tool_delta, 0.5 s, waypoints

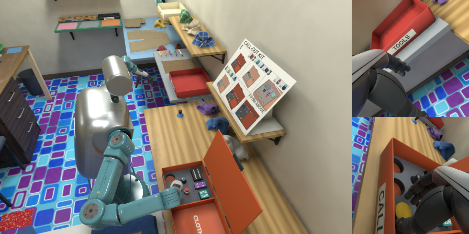R -2 959 516, 1 100 2, 32 -3 95, 39, tips 14 20 125, 21 74 126, 4 74 126. L -238 906 1378, 0 100 0, -94 0 -34, 96, tips 15 12 123, 21 -106 124, 4 -106 125. Base. Camera 1012, 0 66 75, 100 0 0

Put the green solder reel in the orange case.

R498519448499500502501t501499499i500501499m500500499 L500500500500500500500 B500500500
